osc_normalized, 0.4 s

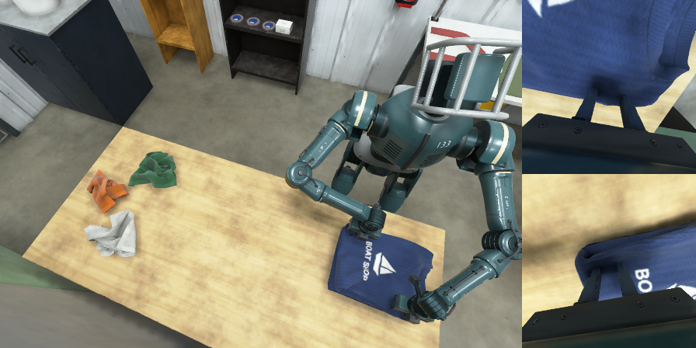R 373 -59 866, 0 0 -100, 1 100 0, 30. L 594 138 862, 7 -1 -100, 2 100 0, 40. Base. Camera 759 -309 1936, -43 -18 -88, -34 94 -3

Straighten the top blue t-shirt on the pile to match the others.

[0.003, 0.002, 0.144, 0.000, 0.000, 0.000, 0.46, 0.000, 0.000, 0.000, 0.000, 0.000, 0.000, 0.27, 0.000, 0.000, 0.000]
